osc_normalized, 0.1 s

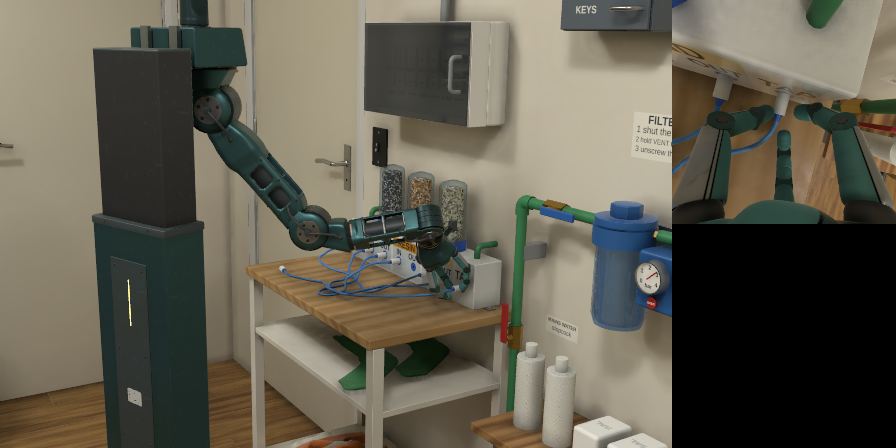R 482 -388 54, 47 -18 -86, -53 -84 -11, 29, tips 0 -23 152, 19 11 153, -20 11 152. Base. Camera -1212 -1376 662, 76 61 -23, 62 -78 0

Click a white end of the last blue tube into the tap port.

[-0.004, 0.030, 0.028, 0.001, 0.010, 0.007, 0.58, 0.000, -0.025, 0.000, 0.016, 0.006, -0.002, -0.017, 0.010, 0.000, 0.000, 0.000, 0.000]
